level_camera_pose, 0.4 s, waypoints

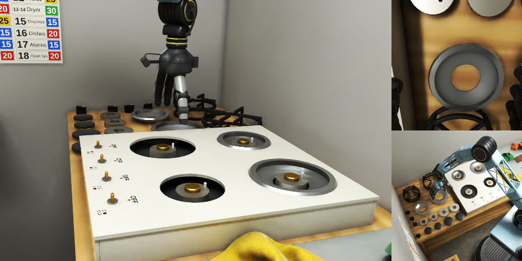R -51 272 1089, -1 100 2, -30 -2 95, 152, tips 0 -96 174, 30 95 176, 0 95 175, -30 95 176. Camera 365, 1 30 95, 100 -4 0
R487568522499600502470498595152t500500500i500500500m500500500r500500500

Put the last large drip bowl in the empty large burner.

R490575530500600502494498600152t500489494i500510494m500509494r500510494
